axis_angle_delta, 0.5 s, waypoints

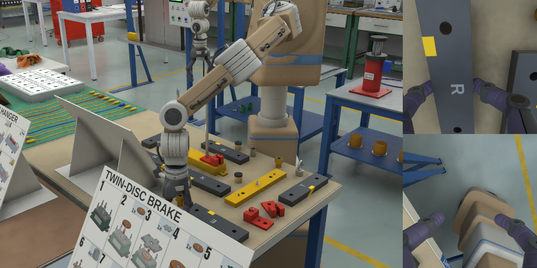R 303 -346 948, 0 0 -100, -92 -40 0, 65, tips 0 -41 145, 0 40 146. L 315 614 827, 0 0 -100, -63 -78 0, 43, tips 0 9 146, 0 -50 147. Base. Camera 202 1570 1510, 5 -91 -40, -100 -5 -1

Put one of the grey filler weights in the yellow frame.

right position: -0.1 -0.1 -0.1; rotation: 0.38 -0.92 -0.09 0.1; gripper: 6.6; thumb: 0.0 -0.1 0.0; index: 0.0 0.0 0.0
left position: -3.8 -5.2 10.0; rotation: -0.01 -0.01 -1.00 27.2; gripper: 2.8; thumb: 0.0 -2.9 -1.8; index: 0.0 4.9 -1.1
base: 0.0 0.0 0.0
